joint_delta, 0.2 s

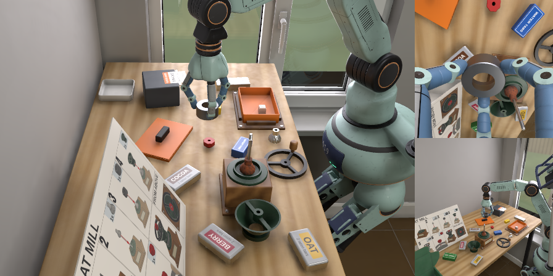R joints -16 19 75 -2 77 -131, 502 141 193, -1 0 -100, -84 54 1, 49, tips 0 -32 146, 27 16 146, -29 17 146. Torso joints 216. Base. Camera 725 1061 792, -19 -78 -59, -98 22 3

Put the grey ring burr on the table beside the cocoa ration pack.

R506516564496414479485t500522491i475485487m528482486 B500500500
